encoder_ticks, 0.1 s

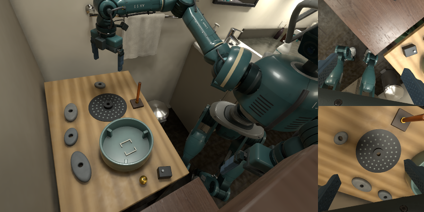R joints 40 125 -56 85 -63 83 147, 197 -670 239, 0 0 -100, 0 100 0, 110. L joints 114 1 -94 81 -65 90 -101, 410 -75 272, 0 0 -100, 0 -100 0, 110. Torso joints 388. Base. Camera 649 -297 640, -66 -15 -73, -43 88 20
2498,3466,1416,3017,1331,2991,3724,110,3349,2064,975,2969,1304,3076,896,110,388,0,0,2048

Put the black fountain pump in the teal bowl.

2499,3467,1416,3018,1331,2990,3724,110,3349,2064,975,2969,1304,3076,896,110,388,-3,-26,2080
